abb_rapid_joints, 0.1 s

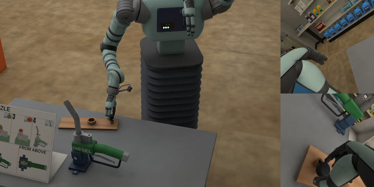R joints -25 21 -4 120 15 -71 61, 278 -356 45, 0 0 -100, 88 -48 0, 23, tips 13 14 104, 13 64 105, 5 37 63. L joints 137 41 -92 93 128 -93 107, 444 -23 583, 0 0 -100, -100 0 0, 81, tips 13 10 103, 18 -89 104, 3 -90 105. Torso joints 327. Base. Camera 1943 -380 1262, -83 9 -55, 11 99 -1
T_ROB_R: MoveAbsJ [-25.5,21.0,-3.7,120.4,14.8,-71.1,60.9], vmax, fine, tool0;
T_ROB_R: g_MoveTo 23.4;
T_ROB_R: Set_thumb [12.9,14.5,104.4];
T_ROB_R: Set_index [12.9,64.3,105.2];
T_ROB_R: Set_middle [5.1,36.7,62.7];
T_ROB_L: MoveAbsJ [136.7,41.2,-92.1,92.5,127.8,-92.8,106.8], vmax, fine, tool0;
T_ROB_L: g_MoveTo 80.6;
T_ROB_L: Set_thumb [12.7,10.3,103.3];
T_ROB_L: Set_index [17.8,-89.0,104.3];
T_ROB_L: Set_middle [3.4,-89.5,105.2];
Set_torso [326.8];
Set_base [0.0,0.0,0.0];

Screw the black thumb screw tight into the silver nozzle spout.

T_ROB_R: g_MoveTo 16.0;
T_ROB_R: Set_thumb [12.9,19.4,104.4];
T_ROB_R: Set_index [12.9,59.3,105.2];
T_ROB_R: Set_middle [5.1,36.7,62.8];
